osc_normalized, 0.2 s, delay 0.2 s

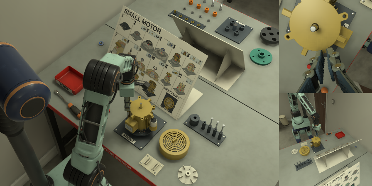R 414 182 179, 0 0 -100, -71 -70 0, 9. Base. Camera -240 -492 1458, 46 42 -78, 69 -73 1

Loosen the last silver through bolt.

[0.000, 0.000, 0.000, -0.011, -0.009, 0.698, 1.00, 0.000, 0.000, 0.000]
